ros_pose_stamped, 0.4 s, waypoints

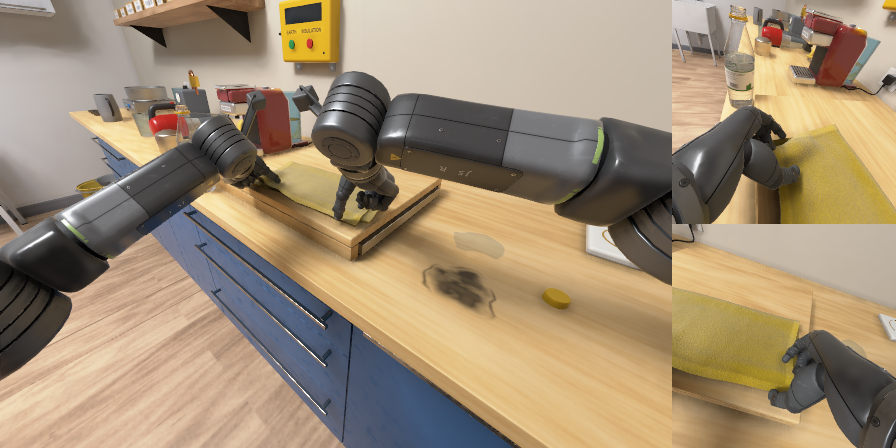R 646 -66 72, 28 24 -93, 64 -77 0, 29, tips 15 16 124, 15 78 125, 6 44 74, -10 41 66, -22 39 60. L 817 119 70, 59 -47 -66, -62 -78 0, 29, tips 15 -16 124, 15 -77 125, 6 -44 74, -10 -41 65, -22 -39 60. Head -4 16. Camera 233 -6 296, 85 -7 -53, -7 -100 2
right_pose: {position: {x: 0.6463, y: -0.0664, z: 0.0716}, orientation: {x: -0.924, y: -0.333, z: -0.178, w: 0.066}}
right_gripper: {position: 0.0292}
right_thumb: {thumb_x: 0.0151, thumb_y: 0.0164, thumb_z: 0.1242}
right_index: {index_x: 0.0152, index_y: 0.0778, index_z: 0.1251}
right_middle: {middle_x: 0.0063, middle_y: 0.0435, middle_z: 0.0742}
right_ring: {ring_x: -0.0099, ring_y: 0.0407, ring_z: 0.0656}
right_little: {little_x: -0.0218, little_y: 0.0395, little_z: 0.0596}
left_pose: {position: {x: 0.8171, y: 0.1191, z: 0.0700}, orientation: {x: 0.861, y: -0.299, z: 0.389, w: 0.136}}
left_gripper: {position: 0.0292}
left_thumb: {thumb_x: 0.0152, thumb_y: -0.0163, thumb_z: 0.1242}
left_index: {index_x: 0.0152, index_y: -0.0773, index_z: 0.1252}
left_middle: {middle_x: 0.0062, middle_y: -0.0436, middle_z: 0.0739}
left_ring: {ring_x: -0.0098, ring_y: -0.0407, ring_z: 0.0654}
left_little: {little_x: -0.0217, little_y: -0.0394, little_z: 0.0596}
head: {pan: -0.068, tilt: 0.279}

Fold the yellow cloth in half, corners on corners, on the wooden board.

right_pose: {position: {x: 0.6509, y: -0.0722, z: 0.0950}, orientation: {x: -0.925, y: -0.330, z: -0.177, w: 0.066}}
right_gripper: {position: 0.0294}
right_thumb: {thumb_x: 0.0148, thumb_y: 0.0157, thumb_z: 0.1245}
right_index: {index_x: 0.0152, index_y: 0.0775, index_z: 0.1251}
right_middle: {middle_x: 0.0063, middle_y: 0.0435, middle_z: 0.0743}
right_ring: {ring_x: -0.0099, ring_y: 0.0407, ring_z: 0.0641}
right_little: {little_x: -0.0217, little_y: 0.0395, little_z: 0.0596}
left_pose: {position: {x: 0.8045, y: 0.1203, z: 0.0945}, orientation: {x: 0.861, y: -0.299, z: 0.389, w: 0.136}}
left_gripper: {position: 0.0290}
left_thumb: {thumb_x: 0.0152, thumb_y: -0.0162, thumb_z: 0.1246}
left_index: {index_x: 0.0151, index_y: -0.0771, index_z: 0.1257}
left_middle: {middle_x: 0.0062, middle_y: -0.0438, middle_z: 0.0731}
left_ring: {ring_x: -0.0098, ring_y: -0.0406, ring_z: 0.0637}
left_little: {little_x: -0.0215, little_y: -0.0395, little_z: 0.0598}
head: {pan: -0.077, tilt: 0.285}
